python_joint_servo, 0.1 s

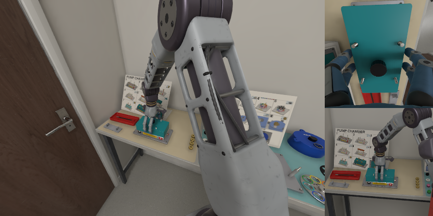R joints -6 32 105 0 43 -134, 822 54 71, 0 0 -100, -76 65 0, 112, tips 18 -64 147, 18 64 147, -18 64 147, -18 -64 147. Torso joints 410. Base. Head -18 33. Camera 297 162 541, 80 -26 -54, -31 -95 0
arm.servo_j([-0.100, 0.551, 1.840, -0.002, 0.747, -2.336])
arm.gripper.move(0.112)
arm.move_thumb(0.018, -0.064, 0.147)
arm.move_index(0.018, 0.064, 0.147)
arm.move_middle(-0.018, 0.064, 0.147)
arm.move_ring(-0.018, -0.064, 0.147)
torso.move(0.410)
base.move(0.000, 0.000, 0.000)
head.move(-0.319, 0.574)

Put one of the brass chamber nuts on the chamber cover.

arm.servo_j([-0.100, 0.546, 1.838, -0.002, 0.753, -2.336])
arm.gripper.move(0.110)
arm.move_thumb(0.018, -0.061, 0.147)
arm.move_index(0.018, 0.062, 0.147)
arm.move_middle(-0.018, 0.063, 0.147)
arm.move_ring(-0.018, -0.062, 0.147)
head.move(-0.316, 0.574)
